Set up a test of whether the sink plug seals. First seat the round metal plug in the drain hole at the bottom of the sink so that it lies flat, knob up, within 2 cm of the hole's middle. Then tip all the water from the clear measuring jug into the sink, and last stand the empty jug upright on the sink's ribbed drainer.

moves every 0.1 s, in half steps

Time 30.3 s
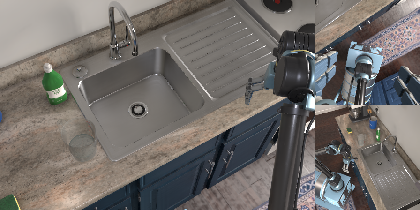C557 R593739412500600501597501476120

R499498497500500500460
R488502502500498500460
R473508508502496501460
R449518520504494500460
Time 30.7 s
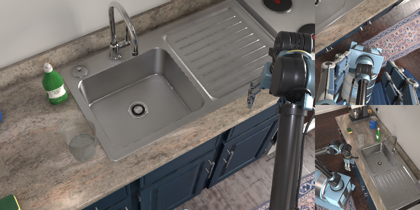C557 R589741414499600501598501478073

R423526531506490500462
R407532538506488500500
R400532539506486500500
R399534541506486500500
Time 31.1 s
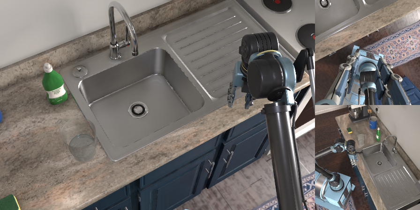C557 R570747422501600505599500487040

R398534543507486503500
R398536543507486503500
R400534544506486502500
R400534546506486502500
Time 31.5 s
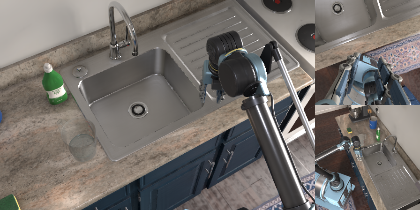C557 R549755431500600510600500497040

R401534547507486503500
R401536547507486503500
R403534549506486502500
R402534551506486502500
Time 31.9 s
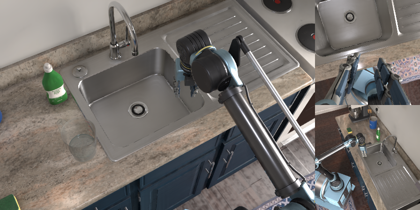C557 R529763442499599514600500507040

R404534550506486502500
R404536550507486503500
R406534552507486503500
R405534554506484502500
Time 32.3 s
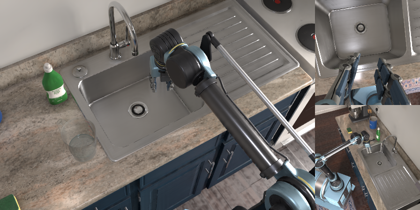C557 R511769451496598518599501515040

R407534555506484502500
R407534555505486504500
R408534558505486504500
R407534560506486502500
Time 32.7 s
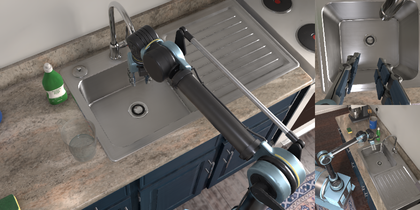C557 R489778464493598521596501527040

R408534558506486502500
R410534558507486503500
R411536561507484503500
R410534563506484502500
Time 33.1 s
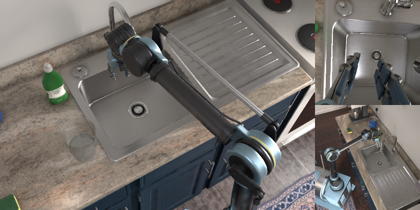C557 R470785476489597524593501538040

R412534564506486502500
R412534564506486502500
R414534564506486502500
R413534566506486502500
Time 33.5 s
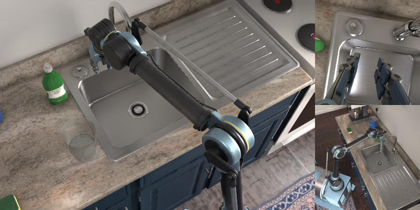C557 R451793490486596526588500547040

R413534566505484504500
R415534567505484504500
R417532566506486502500
R430528556506488502500
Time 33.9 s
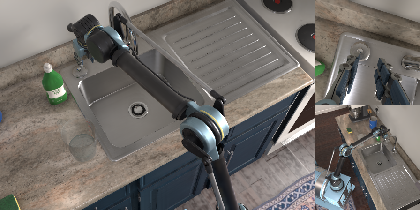C557 R433800503482595527583500556040

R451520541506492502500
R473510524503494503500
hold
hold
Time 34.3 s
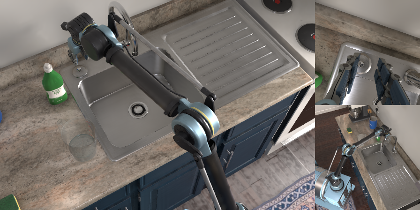C557 R428802508480594527581500559040

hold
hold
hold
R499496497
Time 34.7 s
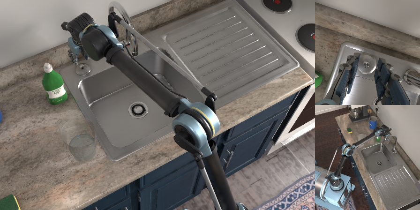C557 R428802508479594527581501559040

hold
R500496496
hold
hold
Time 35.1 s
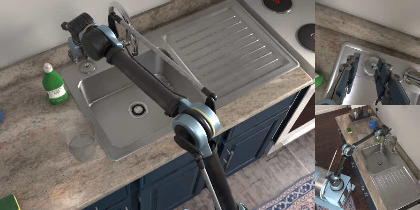C557 R428802507479594527581501559040

hold
R501510507
R505524515
R508538523
R511546526
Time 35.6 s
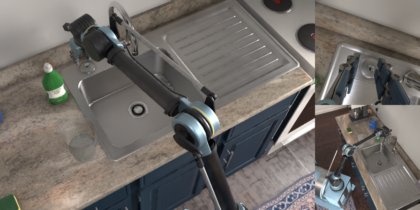C557 R429807510479594527581501559040

R508544523
R504536510
R501526503
R500522500
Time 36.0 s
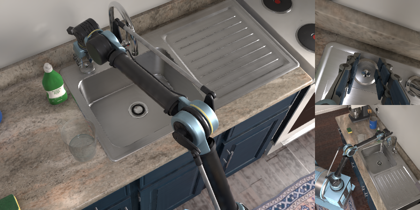C557 R430815514479594527581501559040

R499512497
hold
hold
hold
R501498498501500498460
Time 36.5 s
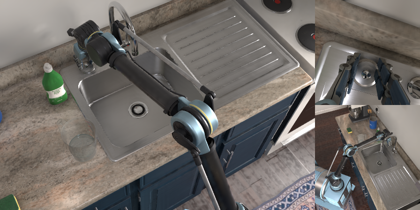C557 R430817514479594527581501559040

hold
hold
hold
hold
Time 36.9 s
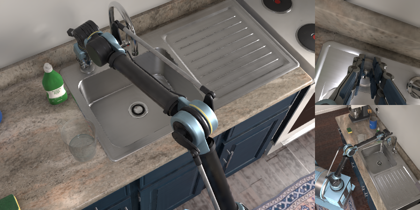C557 R430817514480594528581500559018

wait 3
R499478497
R501458492500502500500
R517448464500506500500
R532450435502512501500
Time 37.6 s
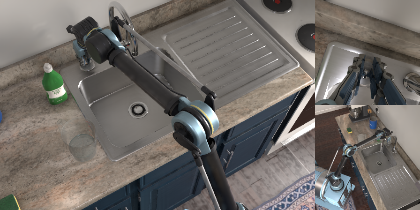C557 R431812513481594527581500558018

R547464411502516501500
R553484401500516500500
R556494398498516499500
R558500398498516499500
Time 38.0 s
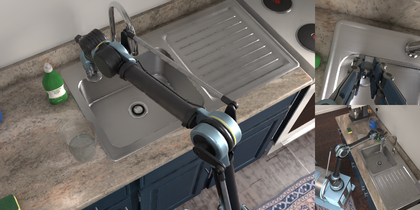C557 R443806492483594531588500548018

R566516410498514499500
R575536427499510497500
R578558452499502497500
R578572473498496499500
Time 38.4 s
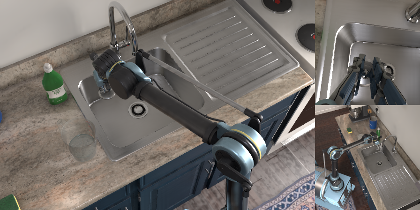C557 R458813477485594532591500542018

R575582496498492499500
R571586511498490499500
R566588522499488497500
R562588529499486497500
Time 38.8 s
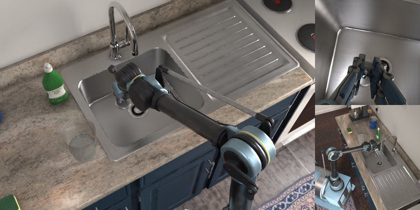C557 R473832479483594530588501548018

R557588534499484497500
R552582536500484500500
R542564530500488500500
R527542518501492498500
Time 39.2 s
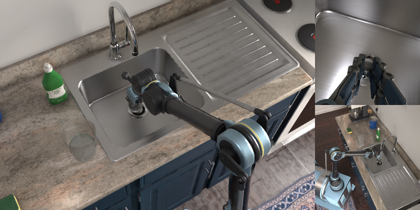C557 R484850487479594528582501557018

R514518508
R504504501
hold
hold
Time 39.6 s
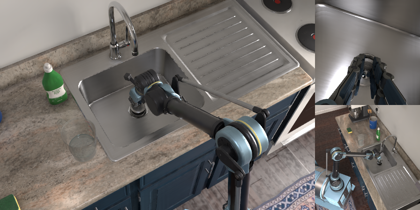C557 R486852488480594528581500559018

R498510499
R500524500
R501530503
R502526501
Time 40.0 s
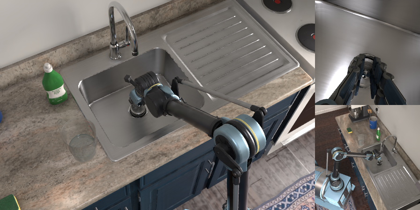C557 R486857489480594528581500559018

R500520500
R499514497
R498506499
hold
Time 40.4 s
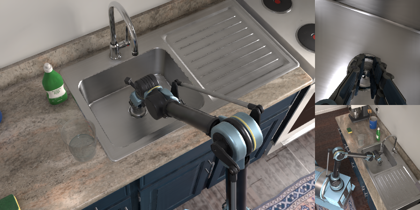C557 R486860489480594528581500559018

hold
R499500497500500500517
hold
hold
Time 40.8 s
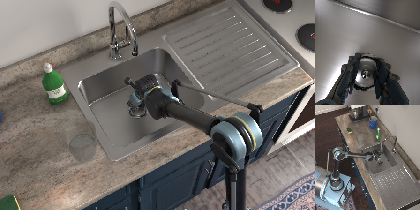C557 R486861489480594528581500559036

hold
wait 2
R500478500502504501500
R498454499504508501490
R487426488504514501500
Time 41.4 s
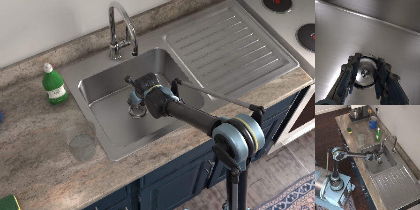C557 R486856489480594529583500556035

R474408479504518501500
R454406464504518501500
R440414456504516501500
R432420449504516501500
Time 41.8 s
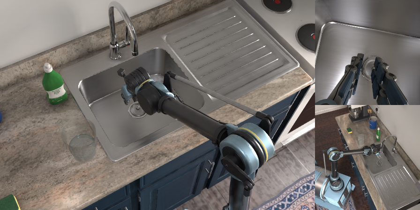C557 R477838482483593533589500546026

R430420448502516501500
R430420448502516501500
R430420448501516503500
R431420446501516503500
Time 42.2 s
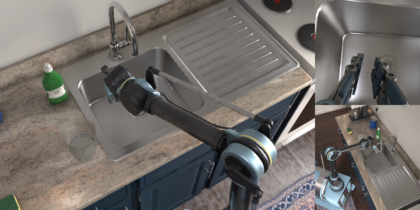C557 R464821472487592536594499535026

R431422446502516501500
R430422448502516501500
R430422448500516500500
R430420448502516501500
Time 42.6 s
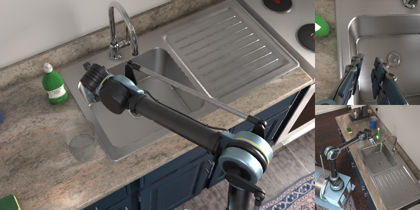C557 R450804461492592538597499523026

R428422447502518501500
R429424446502518501500
R428426443502518501500
R428428439504520501500
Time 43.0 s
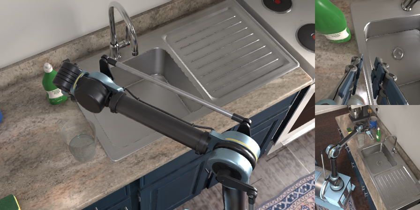C557 R436788449497592540599499510026

R424434437506522500500
R423442434507524499500
R423452430510526497500
R425470424513530494500
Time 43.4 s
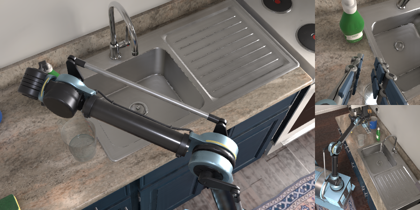C557 R421776436505590544600498493026

R430490422517534494500
R443516427520534493500
R457540435521532491500
R471568443522532489500
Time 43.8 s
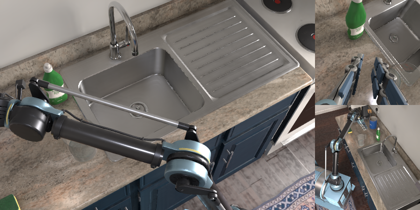C557 R409778421521582553595496469026

R483586450522530487500
R494598457522528487500
R500600463520524489500
R502580473515520491500
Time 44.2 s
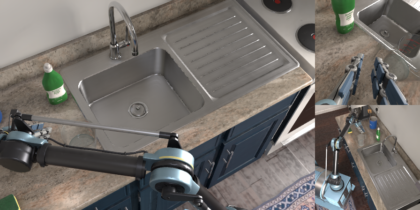C557 R407795413536572559587495452026

R503554482509514493500
R502528490
R500510496
R499500497500500500500
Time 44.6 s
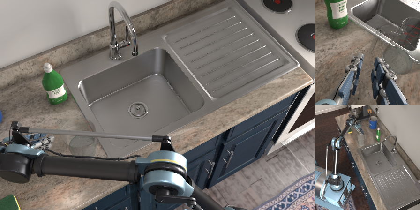C557 R408805410544567560583495445026

hold
hold
R501500498
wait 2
R499502497
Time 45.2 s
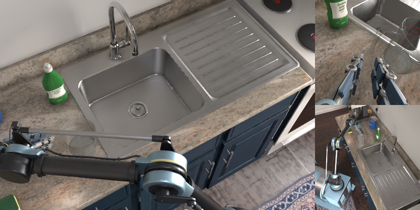C557 R408805410544567560583495445026

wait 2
R501498498
hold
R505502504
R516508515500502500500
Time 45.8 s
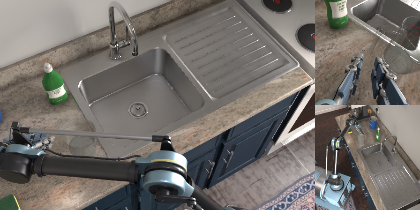C557 R408806410544567560583495445026

R526512526
R530514532
R530514532
R529512531
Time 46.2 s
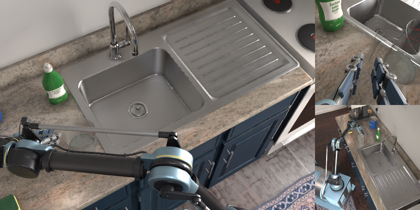C557 R414809417544567560583495444026

R527506530
R521502528
R518498525
R518498525
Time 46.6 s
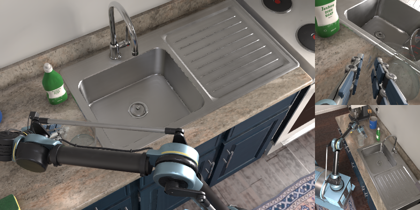C557 R419810424544567560583495444026

R514498519
R506498507
hold
hold
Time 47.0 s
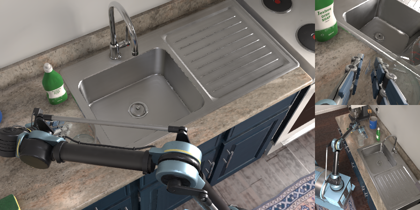C557 R421810426544567560583495444026

hold
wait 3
R499498497500500500474
hold
hold
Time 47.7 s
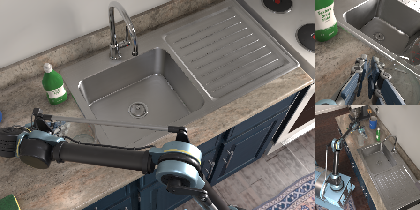C557 R421810426544567560583496444010

hold
hold
hold
hold
hold
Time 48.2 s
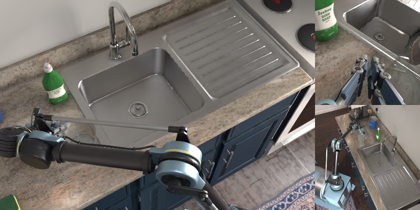C557 R421810426544567560583496444009

R498480499500498500500
R500458500501494503500
R514434512502486505500
R533424531504476506500
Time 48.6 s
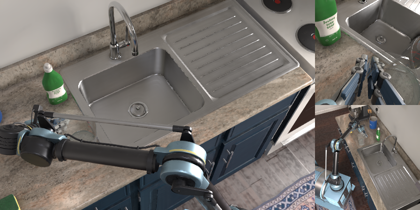C557 R422802427539567563585499448009

R554444552503468508500
R568474566501462507500
R576490574501462507500
R577492572501462507500
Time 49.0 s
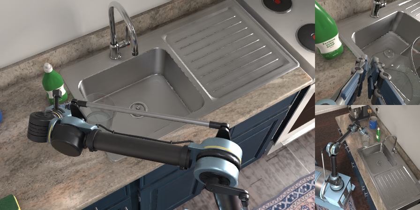C557 R434795441517568571596507471009

R573490566503462510500
R567488557502464512500
R558484543499464513500
R549480533498466514500
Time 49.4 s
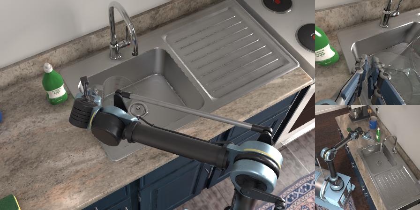C557 R447794454490568573599517498009

R541478521499468519500
R534476512496468520500
R529472503496468520500
R523470496495470522500
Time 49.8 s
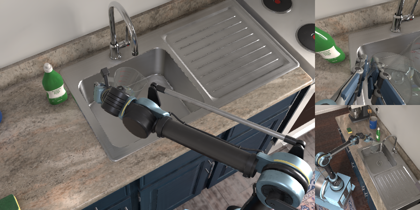C557 R455790458462566565592533520009

R518470488495472524500
R513468484495474524500
R509466478495474524500
R507468477493474523500
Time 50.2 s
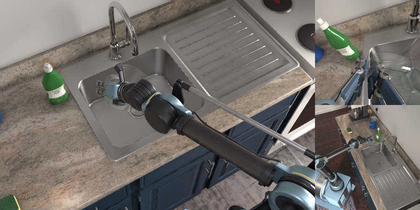C557 R458784455438559552579551535009

R506472481494480519500
R503480486497488512500
R499488491500494506500
hold
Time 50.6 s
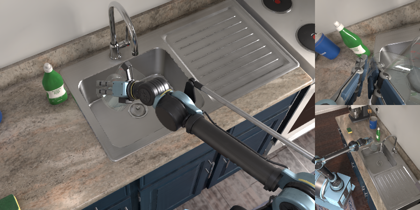C557 R459780453428554543569560541009

hold
hold
R503494499499500502500
R508492501494500509500
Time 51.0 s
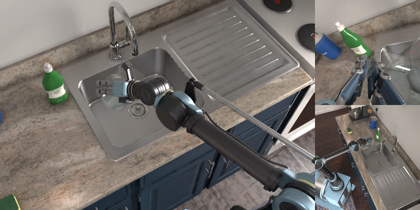C557 R459780453426553542567562541009

R514490503490500520500
R519488507485500526500
R522486511484500528500
R522486511484500528500
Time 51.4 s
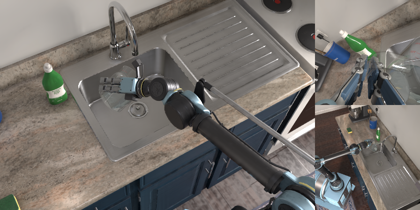C557 R462778455417543537555577533009

R522490509485500526500
R522494511486502524500
R523496512487500521500
R523498512489500522500
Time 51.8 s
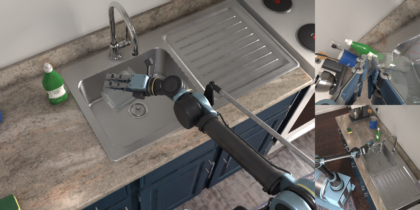C557 R467777458410530532539589523009

R525500512487500521500
R525502512487502521500
R527502513487500521500
R527502513489500522500
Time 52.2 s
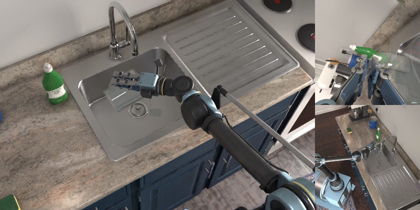C557 R472778461407520530525596515009

R530502516487500523500
R532504517486502524500
R536504519486500524500
R536504519486500524500
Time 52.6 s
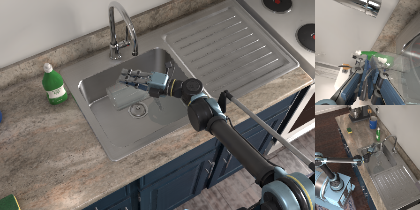C557 R479779465405506529508600505009

R535506521486500524500
R533506520486502524500
R528504516488500519500
R522502511492500514500
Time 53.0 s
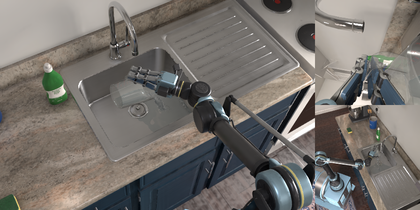C557 R487781470405491529488599493009

hold
R503498499499500504500
hold
hold
